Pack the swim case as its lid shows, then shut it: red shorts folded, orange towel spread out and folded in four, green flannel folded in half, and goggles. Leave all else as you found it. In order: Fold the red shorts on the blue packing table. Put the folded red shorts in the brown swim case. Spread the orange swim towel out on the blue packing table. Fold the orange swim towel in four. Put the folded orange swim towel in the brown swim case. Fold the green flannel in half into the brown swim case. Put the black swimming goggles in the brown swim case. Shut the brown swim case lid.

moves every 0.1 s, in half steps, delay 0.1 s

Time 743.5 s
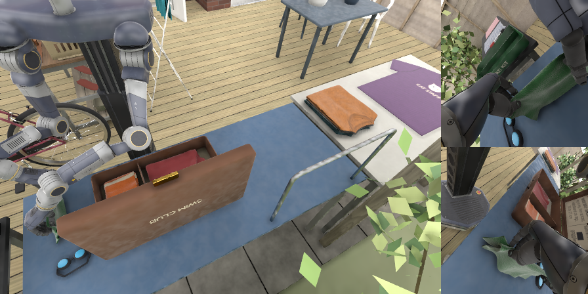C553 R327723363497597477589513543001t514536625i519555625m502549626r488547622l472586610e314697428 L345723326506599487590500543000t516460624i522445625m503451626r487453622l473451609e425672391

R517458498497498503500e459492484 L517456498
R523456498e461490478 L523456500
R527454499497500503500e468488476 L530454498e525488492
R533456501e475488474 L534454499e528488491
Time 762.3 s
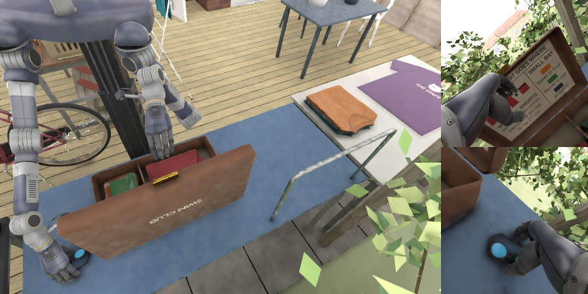C553 R366748298504600503557500418076t515501624i521592626m504592625r487593621l473594607e323674387 L454652360509591460480541589045t515483624i521423626m504423625r487423622l472421609e469683433

hold
R500498503
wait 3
Rt500510500i500493499m500491500r500491500l500494502
Rt500514500i500489499m500488500r500488500l500490502
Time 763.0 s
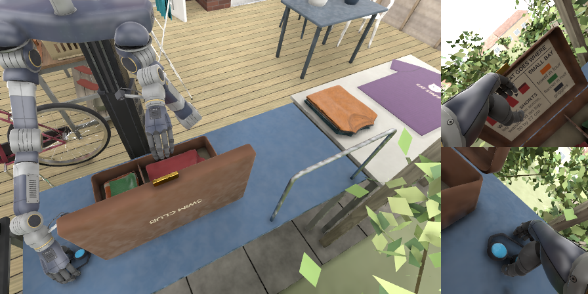C553 R366748298504600503557500418072t515503624i521590625m504591625r487591621l473593608e324674387 L454652360509591460480541589045t515483624i521423626m504423625r487423622l472421609e469683433

Rt500513500i500488500m500488500r500488500l500489501
Rt500512500i500487500m500488500r500488500l500488500
Rt500510500i500488500m500488500r500488500l500489500
Rt500498500i500501500m500500501r500496500l500495500
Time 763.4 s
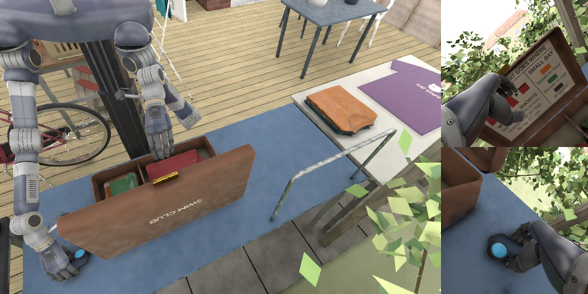C553 R366748298504600503557500418046t515516624i521576625m504577626r487574622l473577609e324674387 L454652360509591460480541589045t515483624i521423626m504423625r487423622l472421609e469683433

Rt500505499i499500500m500502499
Rt501513498i500498500m500501499
Rt501516498i500493499m500497499r501499500
Ri500492499r501497499
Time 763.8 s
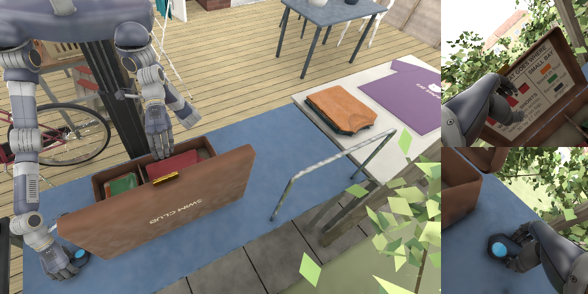C553 R366748298504600503557500418044t516519624i521577625m504578625r487575622l473576609e324674387 L454652360509591460480541589045t515483624i521423626m504423625r487423622l472421609e469683433

Rt500515497i500488498m500493499r500496499l500497500
Rt500515497m500493499l500496500
Rm500493499
Rt500515497
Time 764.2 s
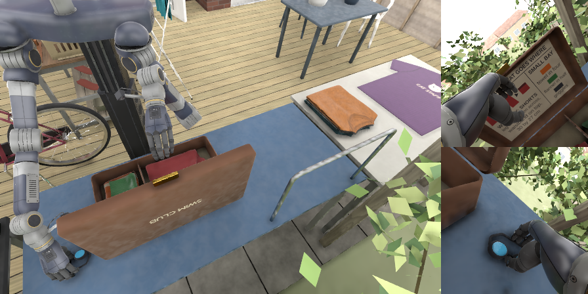C553 R366748298504600502557499418041t516520624i521575625m504576625r487573621l473572609e324674387 L454652360509591460480541589045t515483624i521423626m504423625r487423622l472421609e469683433

hold
hold
hold
hold
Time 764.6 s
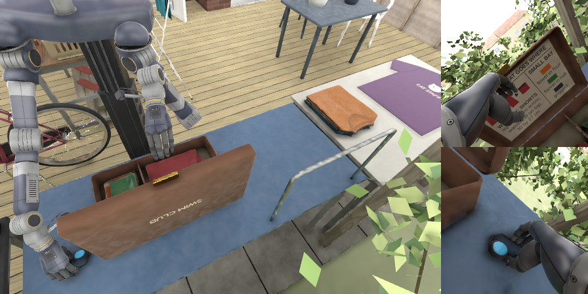C553 R366748298505600502557499418038t515521624i521573625m504575625r487572621l473572609e324674387 L454652361509591460480541589045t515483624i521423626m504423625r487423622l472421609e469683433

Rt501516497i499492499m500494499r500498500l500498500
hold
hold
hold
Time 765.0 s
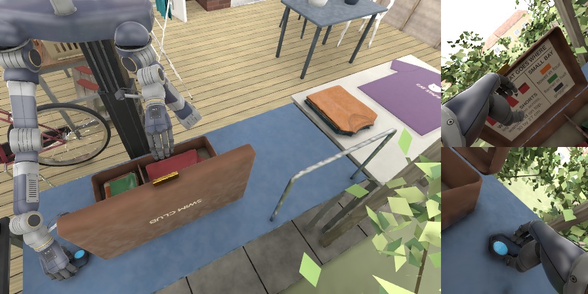C553 R366748298505600502557499418037t515521624i521572625m504574625r487570621l472570609e324674387 L454652361509591460480541589045t515483624i521423626m504423625r487423622l472421609e469683433

hold
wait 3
R497498503t500507499i500496499m500497499
R496498505t500499500i500499500m500499500
R496498505502502501500t500498500i500502500m500502500r500502500l500502500
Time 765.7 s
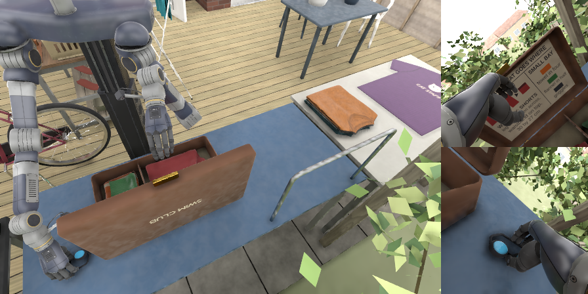C553 R366747298505600502557499418037t515521624i521572625m504575625r487570621l472570609e323675387 L454652360509591460480541589045t515483624i521423626m504423625r487423622l472421609e469683433

R496496505t500498500i500503500
R495494506
hold
R495494509t500499500r500501500l500501500
